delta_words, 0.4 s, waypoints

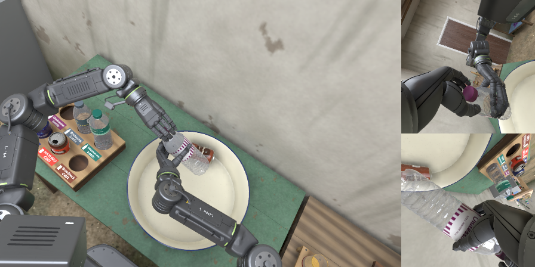R 79 798 408, 52 -6 85, -66 61 44, 57, tips 14 3 106, 17 74 107, 4 71 106, -11 72 103, -24 75 92. L 23 732 411, 62 78 -11, -39 42 82, 45, tips 13 -10 104, 17 -69 105, 3 -68 105, -10 -68 102, -23 -70 92. Base. Camera 1119, 16 86 49, 98 -18 0

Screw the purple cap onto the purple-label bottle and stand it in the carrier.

R right 2 near 2 tipaway 0 close 14t497519500i500494501m500490499r500497500l500500500 L right 4 near 2t500500500i500500500m500500500l500500500 B501524500
